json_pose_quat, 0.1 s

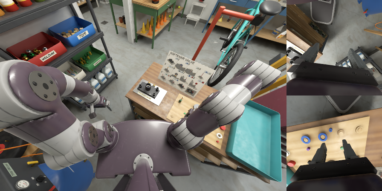R 200 -370 98, 0 1 -100, 56 83 1, 52. L 235 247 281, 0 0 -100, 0 100 0, 94. Base. Camera 6 -3 858, 48 -1 -88, -3 -100 0
{"right": {"position": [0.200, -0.370, 0.098], "rotation": [0.000, -0.295, -0.956, -0.008], "gripper": 0.052}, "left": {"position": [0.235, 0.247, 0.281], "rotation": [0.000, 0.000, -1.000, 0.001], "gripper": 0.094}, "base": [0.000, 0.000, 0.000]}

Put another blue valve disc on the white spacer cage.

{"right": {"position": [0.170, -0.398, 0.083], "rotation": [0.003, -0.296, -0.955, -0.001]}, "left": {"position": [0.234, 0.247, 0.281], "rotation": [0.000, 0.000, -1.000, 0.000]}}
